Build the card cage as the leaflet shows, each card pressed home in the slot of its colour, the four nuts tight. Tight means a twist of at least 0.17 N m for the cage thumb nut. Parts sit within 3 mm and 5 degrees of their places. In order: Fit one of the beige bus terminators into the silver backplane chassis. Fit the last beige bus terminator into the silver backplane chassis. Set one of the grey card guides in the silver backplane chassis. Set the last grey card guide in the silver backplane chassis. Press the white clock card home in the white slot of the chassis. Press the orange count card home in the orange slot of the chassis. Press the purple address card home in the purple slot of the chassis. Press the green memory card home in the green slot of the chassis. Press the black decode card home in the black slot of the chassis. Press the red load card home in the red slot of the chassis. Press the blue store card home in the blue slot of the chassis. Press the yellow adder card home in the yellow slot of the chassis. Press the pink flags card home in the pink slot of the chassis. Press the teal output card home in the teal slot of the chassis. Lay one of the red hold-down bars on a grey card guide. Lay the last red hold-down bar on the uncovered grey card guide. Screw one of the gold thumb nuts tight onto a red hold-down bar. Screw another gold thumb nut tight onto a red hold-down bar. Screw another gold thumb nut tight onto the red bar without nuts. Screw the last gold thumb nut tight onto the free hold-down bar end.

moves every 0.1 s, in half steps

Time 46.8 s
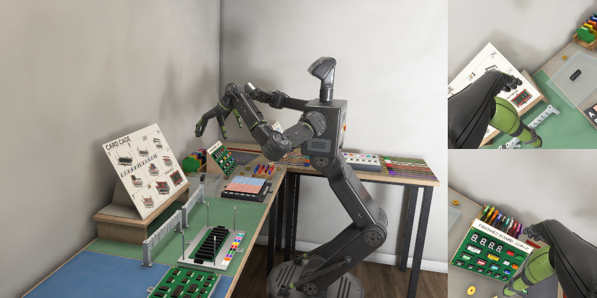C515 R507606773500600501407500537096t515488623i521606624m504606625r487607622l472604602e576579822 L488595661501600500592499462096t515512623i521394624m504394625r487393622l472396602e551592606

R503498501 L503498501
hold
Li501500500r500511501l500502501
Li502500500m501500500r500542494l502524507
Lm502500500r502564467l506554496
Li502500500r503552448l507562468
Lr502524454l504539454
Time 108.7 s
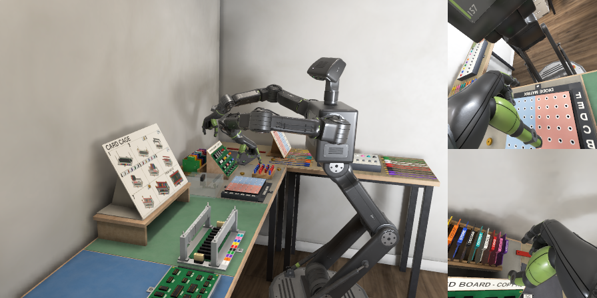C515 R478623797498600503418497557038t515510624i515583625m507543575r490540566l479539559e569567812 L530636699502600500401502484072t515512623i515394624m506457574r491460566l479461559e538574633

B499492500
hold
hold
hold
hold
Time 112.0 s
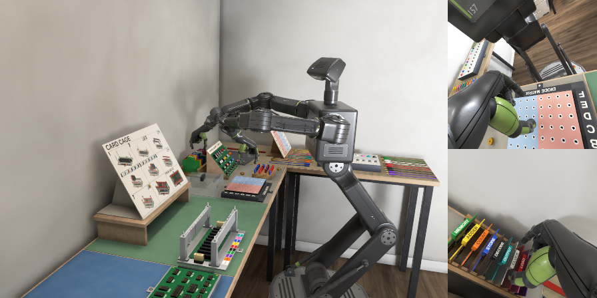C515 R461642788500600500404500528038t515510624i515583625m507543575r490540566l479539559e557577804 L530636700502600500401502484035t515487624i515418626m506457574r491460566l479461560e538574635

hold
R504508498t500506500i500495500
R504520498
R504528498i500495500
R504526498t500504500i500495500 L502498499
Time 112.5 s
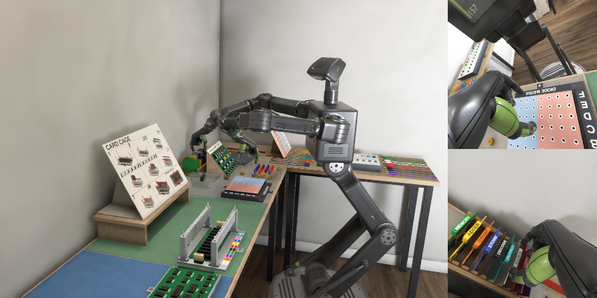C515 R462646788500600500404500528031t515515624i515579625m507543575r490540566l479539559e557579804 L530636700502600500401502484038t515490624i515417625m506457574r491460566l479461560e538574635

R503516496i500495500
Rt500503500i500495500
R504496498t500503500i500495500
Rt500504500i500495500
Rt500504500i500495500
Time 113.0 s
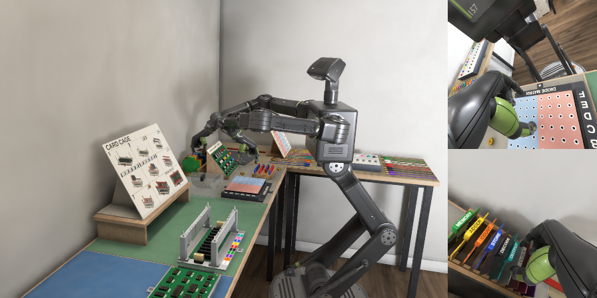C515 R462648788500600500404500528024t515519624i515572626m507543575r490540566l479539559e556580804 L530636700502600500401502484038t515490624i515417625m506457574r491460566l479461560e538574636

Rt500505500i500494499m500500499r500500499
Rt501520495i502480494m500500497r500500497l500501498
Rt503533489i505468487l501500497
Rt504537486i506465485m500500497r500500497l501500497
Rt504538486i505464484m500500497r500500497l501501498
Rt502537486m500500497r500500497l501500498
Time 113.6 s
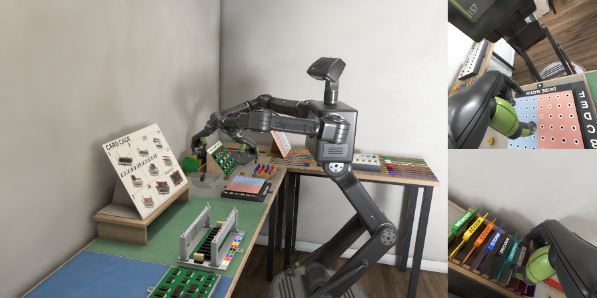C515 R462648788500600500404500528020t516522624i516570625m507543571r490540563l479539556e556580804 L530636700502600500401502484038t515490624i515417625m506457574r491460566l479461560e538574636

Ri505464485m500500497r500500497l500500498
R503490496m500500497r500500497l500500498 L500498496500496500500
R502462499 L486494489500480500500
R502426499m500500497r500501497l500501498 L470490482500460500500
R503396494 L458486475500444500500e508496455
